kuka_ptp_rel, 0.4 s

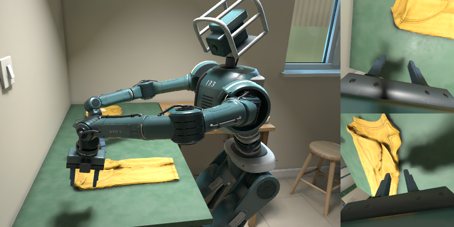R joints 75 21 -79 59 104 -80 12, 547 -60 54, -19 46 -87, 32 -81 -50, 34. L joints 97 43 -108 78 102 -65 -55, 581 246 94, 17 -17 -97, -99 -6 -16, 58. Torso joints 314. Base. Camera 436 1079 616, -15 -93 -33, -99 15 3

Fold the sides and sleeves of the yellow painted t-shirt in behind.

R: PTP_REL {A1 -0.68, A2 0.92, A3 -0.49, A4 0.25, A5 2.02, A6 1.76, A7 -0.74}
R: GRIP(30.1)
